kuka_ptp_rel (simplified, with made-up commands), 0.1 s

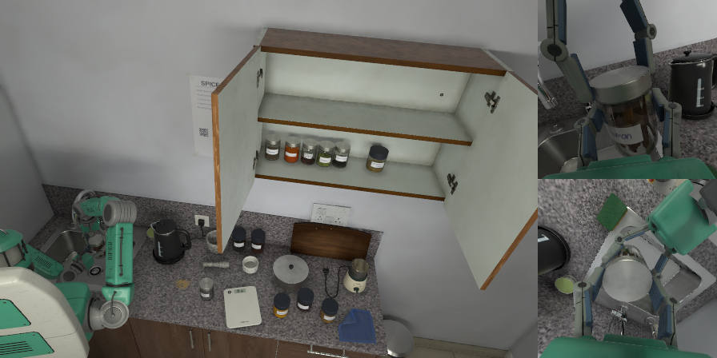R joints 139 7 39 93 -35 -61 43, 506 -103 1128, 0 -1 -100, -7 100 -1, 67. L joints 103 -2 54 113 -6 85 128, 511 -106 1086, 89 -46 0, -46 -89 0, 67. Torso joints 380. Base. Camera -796 -640 2448, 78 -18 -60, -18 -98 6

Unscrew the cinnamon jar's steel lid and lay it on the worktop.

R: PTP_REL {A1 -1.09, A2 1.08, A3 1.83, A4 -0.01, A5 -2.05, A6 -1.09, A7 -9.09}
R: GRIP(50.5)
L: PTP_REL {A1 0.02, A2 0.05, A3 0.00, A4 0.12, A5 -0.04, A6 0.08, A7 0.01}
L: GRIP(50.1)
